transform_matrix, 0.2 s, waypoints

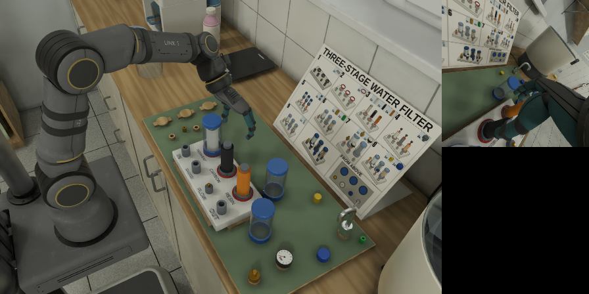R 480 10 192, -1 1 -100, 37 -93 -1, 70, tips 12 -2 104, 18 80 105, 3 81 105. Base. Camera 133 -571 822, 31 61 -72, 89 -46 -1
matrix: 0.930 0.368 -0.006 0.480 0.368 -0.930 0.008 0.010 -0.003 -0.010 -1.000 0.192; gripper: 0.070; thumb: 0.012 -0.002 0.104; index: 0.018 0.080 0.105; middle: 0.003 0.081 0.105
base: 0.000 0.000 0.000

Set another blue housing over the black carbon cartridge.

matrix: 0.412 0.911 -0.002 0.511 0.911 -0.412 0.002 -0.067 0.001 -0.002 -1.000 0.179; thumb: 0.012 -0.003 0.104; middle: 0.004 0.081 0.105
base: 0.001 -0.001 -0.001
